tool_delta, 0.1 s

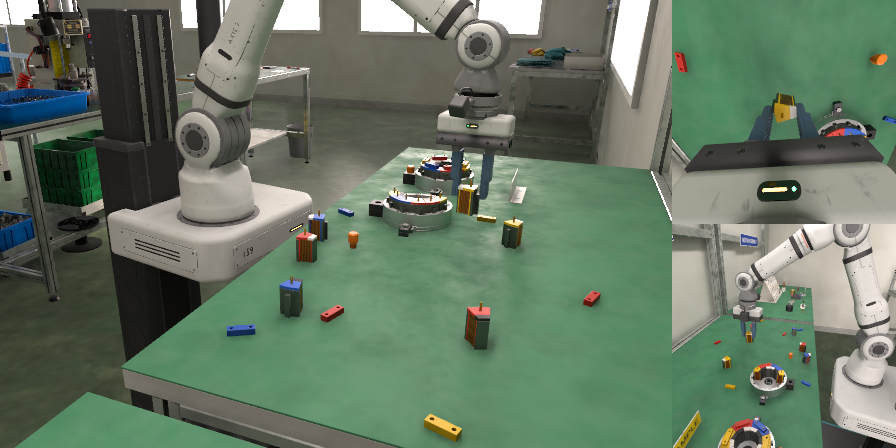R 219 269 886, 0 100 -1, -90 0 44, 33. Base. Camera 389, 0 35 94, 100 -1 0

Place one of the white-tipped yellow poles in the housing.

R440532499500499487467 B500500500
